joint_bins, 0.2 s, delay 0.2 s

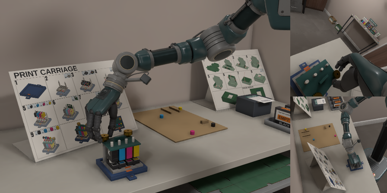R joints 44 30 -67 81 75 -50 -40, 520 1 101, 0 0 -100, 24 97 0, 32, tips 15 23 125, 24 70 126, 6 70 125, -10 40 66, -21 40 59. Torso joints 911. Base. Camera 53 692 445, 42 -87 -26, -90 -44 1

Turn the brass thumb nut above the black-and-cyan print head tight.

131 124 128 120 138 118 106 85 128 128 128 128 128 128 128 128 128 128 128 128 128 128 128 128 128 128 128
